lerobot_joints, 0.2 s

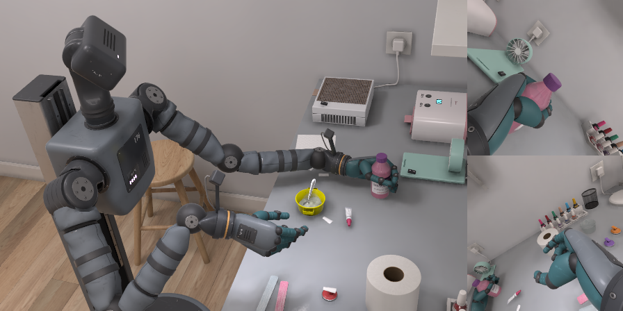R joints 32 33 -27 127 19 -68 106, 520 -67 196, 50 77 -41, 84 -54 0, 26, tips 15 18 124, 15 75 125, 6 43 74, -10 40 66, -22 39 59. L joints 44 6 34 42 77 -39 -14, 696 255 71, 66 -75 -7, -75 -66 -5, 0, tips 17 -40 120, 21 -55 122, 5 -44 120, -12 -53 122, -27 -60 108. Torso joints 606. Camera 768 -909 1041, -32 74 -60, 94 32 -11
{"right_j1.pos": 32.3, "right_j2.pos": 32.7, "right_j3.pos": -27.5, "right_j4.pos": 126.9, "right_j5.pos": 19.0, "right_j6.pos": -68.3, "right_j7.pos": 105.5, "right_grip.pos": 27, "right_thumb_x.pos": 14.9, "right_thumb_y.pos": 18.4, "right_thumb_z.pos": 124.3, "right_index_x.pos": 15.1, "right_index_y.pos": 75.3, "right_index_z.pos": 125.3, "right_middle_x.pos": 6.0, "right_middle_y.pos": 43.4, "right_middle_z.pos": 74.2, "right_ring_x.pos": -9.9, "right_ring_y.pos": 40.1, "right_ring_z.pos": 66.1, "right_little_x.pos": -21.8, "right_little_y.pos": 38.6, "right_little_z.pos": 59.1, "left_j1.pos": 44.1, "left_j2.pos": 6.2, "left_j3.pos": 33.6, "left_j4.pos": 41.9, "left_j5.pos": 77.5, "left_j6.pos": -38.6, "left_j7.pos": -14.2, "left_grip.pos": 0, "left_thumb_x.pos": 17.2, "left_thumb_y.pos": -40.4, "left_thumb_z.pos": 120.1, "left_index_x.pos": 21.4, "left_index_y.pos": -54.5, "left_index_z.pos": 122.1, "left_middle_x.pos": 4.7, "left_middle_y.pos": -44.4, "left_middle_z.pos": 119.6, "left_ring_x.pos": -12.4, "left_ring_y.pos": -53.3, "left_ring_z.pos": 121.8, "left_little_x.pos": -26.7, "left_little_y.pos": -60.3, "left_little_z.pos": 108.4, "t1.pos": 605.7}

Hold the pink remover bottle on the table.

{"right_j1.pos": 32.3, "right_j2.pos": 32.7, "right_j3.pos": -27.5, "right_j4.pos": 126.9, "right_j5.pos": 19.0, "right_j6.pos": -68.3, "right_j7.pos": 105.5, "right_grip.pos": 27, "right_thumb_x.pos": 15.1, "right_thumb_y.pos": 18.3, "right_thumb_z.pos": 124.8, "right_index_x.pos": 15.1, "right_index_y.pos": 75.6, "right_index_z.pos": 125.3, "right_middle_x.pos": 6.5, "right_middle_y.pos": 43.4, "right_middle_z.pos": 74.2, "right_ring_x.pos": -10.0, "right_ring_y.pos": 40.1, "right_ring_z.pos": 66.5, "right_little_x.pos": -21.6, "right_little_y.pos": 38.6, "right_little_z.pos": 59.2, "left_j1.pos": 43.7, "left_j2.pos": 6.1, "left_j3.pos": 32.8, "left_j4.pos": 43.7, "left_j5.pos": 76.3, "left_j6.pos": -38.4, "left_j7.pos": -11.8, "left_grip.pos": 0, "left_thumb_x.pos": 18.5, "left_thumb_y.pos": -70.4, "left_thumb_z.pos": 105.0, "left_index_x.pos": 20.2, "left_index_y.pos": -40.9, "left_index_z.pos": 116.7, "left_middle_x.pos": 4.8, "left_middle_y.pos": -43.5, "left_middle_z.pos": 119.0, "left_ring_x.pos": -12.4, "left_ring_y.pos": -52.7, "left_ring_z.pos": 121.8, "left_little_x.pos": -26.5, "left_little_y.pos": -56.9, "left_little_z.pos": 107.7, "t1.pos": 605.8}
